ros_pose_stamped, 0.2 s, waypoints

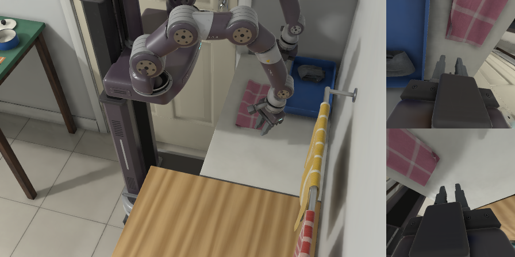R 420 -99 874, -24 -1 -97, 73 -66 -17, 24. L 423 248 869, -22 -2 -97, -97 -8 22, 27. Base. Camera 504 -1157 2070, -20 63 -75, 96 26 -4
right_pose: {position: {x: 0.4202, y: -0.0989, z: 0.8739}, orientation: {x: -0.904, y: -0.412, z: 0.109, w: 0.047}}
right_gripper: {position: 0.0238}
left_pose: {position: {x: 0.4234, y: 0.2476, z: 0.8686}, orientation: {x: 0.731, y: -0.673, z: -0.078, w: 0.082}}
left_gripper: {position: 0.0270}
base: {forward: 0.0000, left: 0.0000, turn_left: 0.000}

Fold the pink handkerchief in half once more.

right_pose: {position: {x: 0.3949, y: -0.1479, z: 0.8903}, orientation: {x: -0.933, y: -0.344, z: 0.097, w: 0.046}}
left_pose: {position: {x: 0.4185, y: 0.2428, z: 0.8748}, orientation: {x: 0.788, y: -0.607, z: -0.066, w: 0.077}}
left_gripper: {position: 0.0320}
base: {forward: 0.0007, left: 0.0006, turn_left: 0.000}
